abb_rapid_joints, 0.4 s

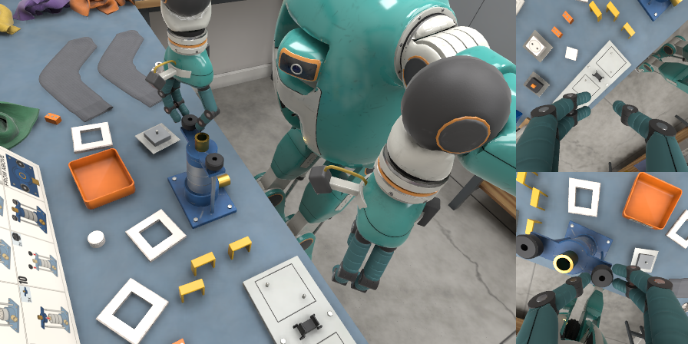R joints 125 34 -90 102 109 -75 150, 389 47 177, 0 0 -100, 49 -87 0, 29, tips 0 -24 145, 12 22 146, -12 22 146. L joints 6 93 35 120 -75 110 -100, 315 425 243, 0 0 -100, -72 -70 0, 30, tips 0 24 145, 12 -24 147, -12 -24 147. Torso joints 450. Base. Camera 560 542 629, -38 -55 -75, -89 45 12
T_ROB_R: MoveAbsJ [124.7,34.2,-90.4,101.7,109.2,-74.8,150.4], vmax, fine, tool0;
T_ROB_R: g_MoveTo 29.4;
T_ROB_R: Set_thumb [0.0,-24.2,145.2];
T_ROB_R: Set_index [11.5,22.4,146.3];
T_ROB_R: Set_middle [-11.5,22.3,146.4];
T_ROB_L: MoveAbsJ [6.1,92.6,35.2,120.2,-74.8,109.9,-100.0], vmax, fine, tool0;
T_ROB_L: g_MoveTo 30.4;
T_ROB_L: Set_thumb [0.0,24.0,145.0];
T_ROB_L: Set_index [11.5,-23.6,146.7];
T_ROB_L: Set_middle [-11.5,-23.6,146.7];
Set_torso [449.6];
Set_base [0.0,0.0,0.0];

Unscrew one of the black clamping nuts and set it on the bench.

T_ROB_R: MoveAbsJ [125.6,34.2,-91.6,101.7,109.9,-73.8,166.2], vmax, fine, tool0;
T_ROB_R: g_MoveTo 10.0;
T_ROB_R: Set_thumb [0.0,-7.5,139.4];
T_ROB_R: Set_index [11.5,9.8,142.4];
T_ROB_R: Set_middle [-11.5,10.2,142.7];
T_ROB_L: g_MoveTo 30.7;
T_ROB_L: Set_thumb [0.0,25.1,144.9];
T_ROB_L: Set_index [11.5,-23.7,146.3];
T_ROB_L: Set_middle [-11.5,-23.7,146.3];
Set_base [-0.1,0.2,0.0];
